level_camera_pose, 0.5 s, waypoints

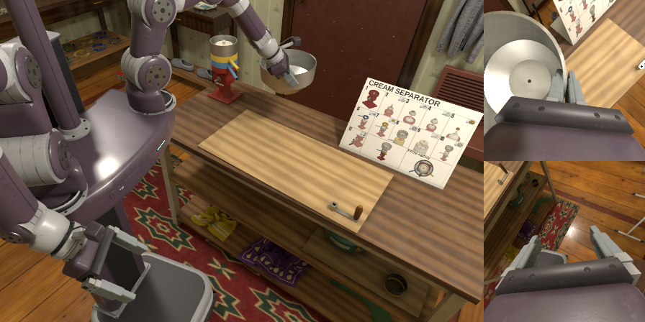R -210 624 350, 68 73 -1, -1 0 -100, 94. L 197 621 1110, 60 78 14, -2 19 -98, 11. Base. Camera 933, 1 68 74, 100 -1 0
R447656337568573499499500400094 L549655528560578514498519402011 B500500500

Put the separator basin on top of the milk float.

L525635567552578534530521407000
